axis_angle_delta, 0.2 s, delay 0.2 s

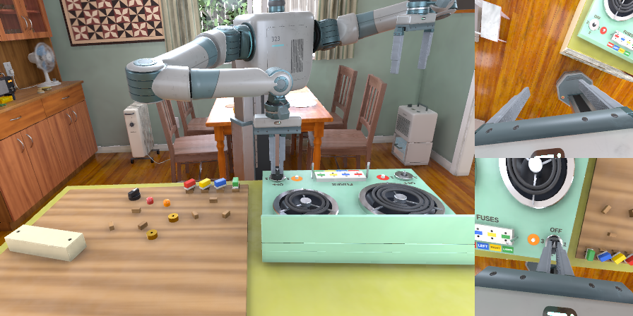R 461 -276 95, 0 0 -100, -52 -86 0, 12. L 457 263 330, 0 0 -100, 0 -100 0, 128. Base. Camera 1165 -752 507, -82 40 -40, 46 89 -5

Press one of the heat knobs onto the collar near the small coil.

right position: -0.1 0.0 -2.1; rotation: 0.01 0.16 0.99 0.5; gripper: 0.0
left position: 0.1 0.0 -0.1; rotation: 0.62 0.78 -0.01 0.1
base: 0.0 0.0 0.0
